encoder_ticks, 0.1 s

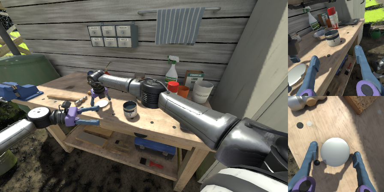R joints 86 -2 -84 34 -108 70 -152, 729 -48 28, 38 6 -92, 16 -99 0, 100. L joints 68 27 -74 72 142 -56 99, 553 -10 68, -13 -96 -26, -99 14 0, 100. Torso joints 187. Camera 118 -43 417, 73 -41 -54, -49 -87 0
3026,2030,1094,2439,819,2847,323,100,2816,2354,1211,2869,3663,1405,3177,100,187

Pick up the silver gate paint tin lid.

3016,2028,1091,2433,815,2834,322,100,2816,2354,1211,2870,3663,1405,3176,100,187
